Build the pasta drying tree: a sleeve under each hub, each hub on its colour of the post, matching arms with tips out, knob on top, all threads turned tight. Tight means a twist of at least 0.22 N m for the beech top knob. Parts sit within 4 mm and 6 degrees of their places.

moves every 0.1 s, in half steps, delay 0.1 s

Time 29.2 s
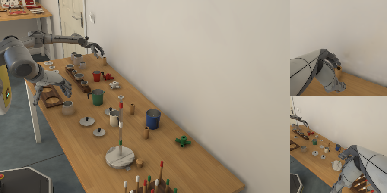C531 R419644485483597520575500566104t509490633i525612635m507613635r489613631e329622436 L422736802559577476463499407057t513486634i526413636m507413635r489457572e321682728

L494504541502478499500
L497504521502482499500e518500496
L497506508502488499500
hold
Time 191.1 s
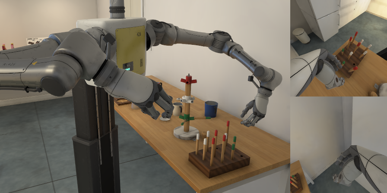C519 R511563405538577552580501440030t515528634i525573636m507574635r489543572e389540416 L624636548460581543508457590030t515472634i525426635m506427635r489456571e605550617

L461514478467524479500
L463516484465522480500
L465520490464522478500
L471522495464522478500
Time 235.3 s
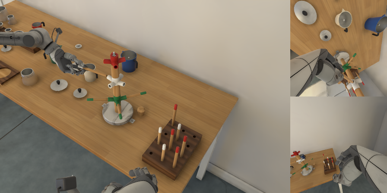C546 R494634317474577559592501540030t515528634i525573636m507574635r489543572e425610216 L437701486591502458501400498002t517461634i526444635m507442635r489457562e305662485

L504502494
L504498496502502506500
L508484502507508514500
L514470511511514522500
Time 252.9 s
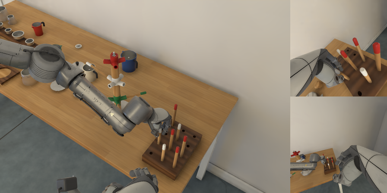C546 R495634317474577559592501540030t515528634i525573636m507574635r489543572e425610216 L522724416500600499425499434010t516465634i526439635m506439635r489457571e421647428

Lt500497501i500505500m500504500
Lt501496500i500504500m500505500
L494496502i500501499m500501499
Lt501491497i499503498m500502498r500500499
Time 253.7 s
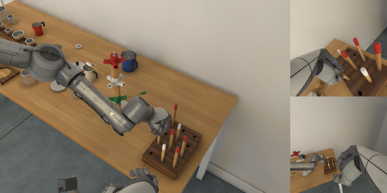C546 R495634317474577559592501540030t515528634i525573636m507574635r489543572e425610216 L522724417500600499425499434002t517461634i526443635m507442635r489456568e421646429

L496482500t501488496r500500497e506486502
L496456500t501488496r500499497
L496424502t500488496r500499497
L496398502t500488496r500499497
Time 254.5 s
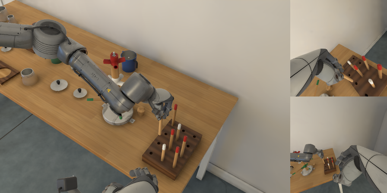C546 R495634317474577559592501540030t515528634i525573636m507574635r489543572e425610216 L522695417500600500425500434002t517461634i525443635m506443635r489455561e423632442

L466478495525530529500t500488496
L450490496529534531500t500488496
L436490498529536529500t499488496
L426490501527538529500t499488496e499472522
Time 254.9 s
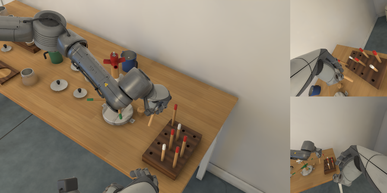C546 R495634316474576559592501540030t515528634i525573636m507574635r489543572e424610216 L514690416483597519413495451002t517461634i525443635m506443635r489454560e425624443

L420494503525538529500t499488496e499468524
L418496505525538529500t499488496e497476522
L418498503525538529500t499488496e495480520
L418502503525538531500t499488496e497476516
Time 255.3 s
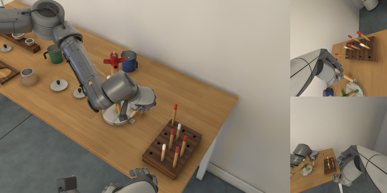C546 R495634317474577559592501540030t515528634i525573636m507574635r489543572e425610216 L498689418474587542405484474002t517461634i525443635m506443635r489454560e424619450

L420504507525538531500t499488496e498478512
L422506507525538529500t499488496
L424508507525538529500t498488496
L426510507525538529500t498488496
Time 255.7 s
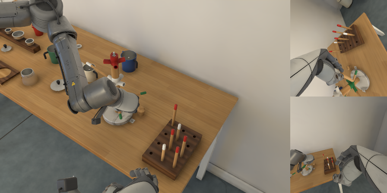C546 R495634317474577559592501540030t515528634i525573636m507574635r489543572e425610216 L482689420472571564406467496002t517461634i525443635m506443635r489454560e422614454

L432510509523538529500t498488496i499506498
L436512510523538529500t498488496
L440514510525538529500t498488496
L444516508525538529500t498488496e509486484
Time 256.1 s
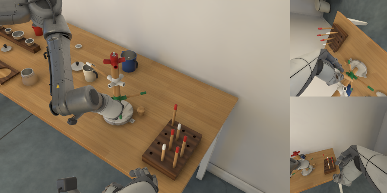C546 R495634317474577559592501540030t515528634i525573636m507574635r489543572e425610216 L469691422480554582416447514001t517461634i526444635m506443635r489454560e422611456

L448516510525538527500t498488496
L452514510525536527500t498488496
L456514510525536529500t498488496
L462514509525536529500t498488496
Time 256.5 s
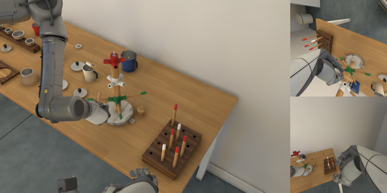C546 R495634317474577559592501540030t515528634i525573636m507574635r489543572e425610216 L460694424496535594434429524001t517461634i526444635m506443635r489454560e423609453

L468514511527536527500t497488496
L470514511527536527500t497488496
L474512509527536529500t497488496
L478510509527536529500t497488496
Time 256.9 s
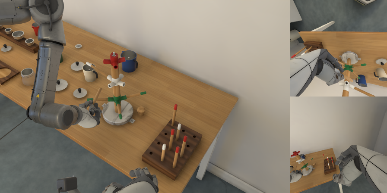C546 R495634317474577559592501540030t515528634i525573636m507574635r489543572e425610216 L455696426516518597456413523001t517461634i526444635m506443635r489454560e425608449

L484508509525532527500t497488496i498506498
L488506508521528523500t497488496e502512494
L492506506517522517500t497488496e498520502
L494504506512514512500t497488495
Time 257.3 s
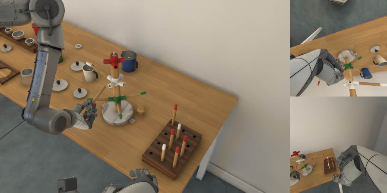C546 R495634316474577559592501540030t515528634i525573636m507574635r489543572e425610216 L453698428535506593478404515001t517461634i526444635m506443635r489454560e427608445

L496500504508508508500t497488496
Lt497489496
Lt496489496
L498498500t496488496
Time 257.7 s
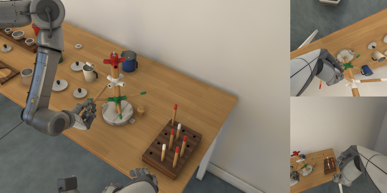C546 R495634317474577559592501540030t515528634i525573636m507574635r489543572e425610216 L453698428540504592484402511001t517461634i526444635m506443635r489454560e427609445

Lt496488496
Lt496488496
Lt496488496
L498500502t496488496
Lt496488496
Lt496488496
Lt496489496m501506497
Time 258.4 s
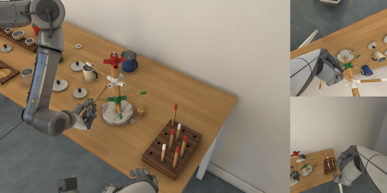C546 R495634317474577559592501540030t515528634i525573636m507574635r489543572e425610216 L454698428540504592483402511001t517461634i526444635m506443635r489454560e427609445

Lt496489496
Li498507497r500502501
Lt502489497i499505498m499504498
hold
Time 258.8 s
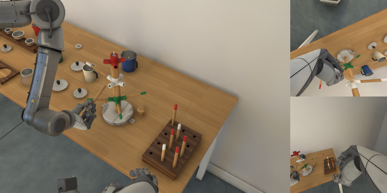C546 R495634317474577559592501540030t515528634i525573636m507574635r489543572e425610216 L454698428540504592483402511002t517461634i526444635m507443635r489455561e427609445

Lr500502501
Lm500505498
hold
hold
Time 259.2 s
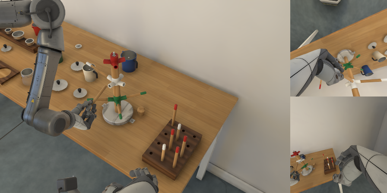C546 R495634317474577559592501540030t515528634i525573636m507574635r489543572e425610216 L454698428540504592483402511002t517461634i526444635m506442635r489457562e427609445

hold
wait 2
L502502504500504500500
L506504508
L508504510498506498500
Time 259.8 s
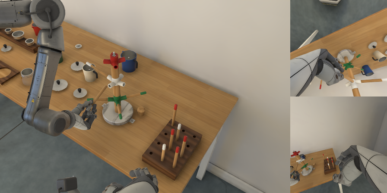C546 R495634317474577559592501540030t515528634i525573636m507574635r489543572e425610216 L454699428541504591484402511002t517461634i526444635m507442635r489457562e427609445

L506504510
L506504508
L504502508500502500500
L502500506
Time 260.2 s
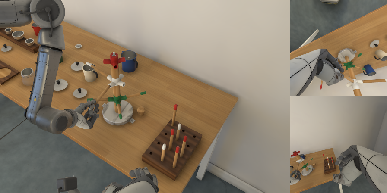C546 R495634317474577559592501540030t515528634i525573636m507574635r489543572e425610216 L456700430543504590483402513002t517461634i526444635m507442635r489457562e426609446

L498498508496504502500
L491488514488512504500
L483476521482520509500
L479472523480520509500
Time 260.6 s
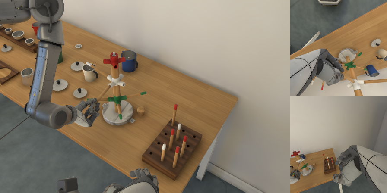C546 R495634316474576559592501540030t515528634i525573636m507574635r489543572e425610216 L456699432548510587487403519002t517460634i526444635m507442635r489457562e425607450

L483476523482518507500
L491486514
hold
hold
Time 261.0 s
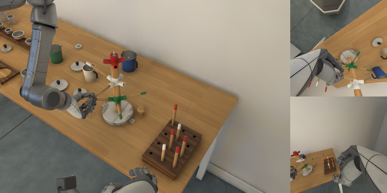C546 R494634317474577559592501540030t515528634i525573636m507574635r489543572e425610216 L454696435556520580493405529002t517460634i526444635m507442635r489457562e419599461

L498498498
L496498500500500500500
hold
L498498510498500500500
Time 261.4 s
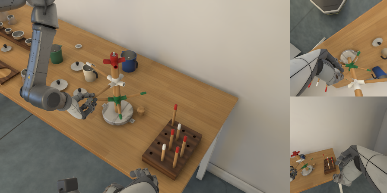C546 R495634316474576559592501540030t515528634i525573636m507574635r489543572e425610216 L454696435556520580493405529002t517460634i526444635m507442635r489457562e419599461

L507496518496500502500
L511496524
L511498522498502502500
L507500514
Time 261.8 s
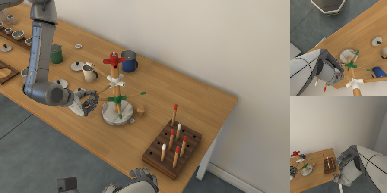C546 R495634317474577559592501540030t515528634i525573636m507574635r489543572e425610216 L456695438556522580494405531002t517460634i526444635m507442635r489457562e417597463

L502500508
hold
hold
hold
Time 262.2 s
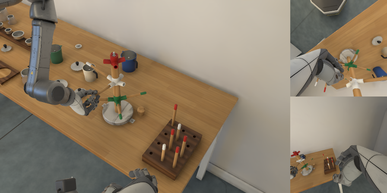C546 R494634316474577559592501540030t515528634i525573636m507574635r489543572e425610216 L456695439557523579495405531001t517460634i526444635m507442635r489457562e417597464

Lt501495499i499503499m500503499r500501501
Lt500501500i500499500m500500501r500500499
Lm500499500r500499500
Li500499500r500499500
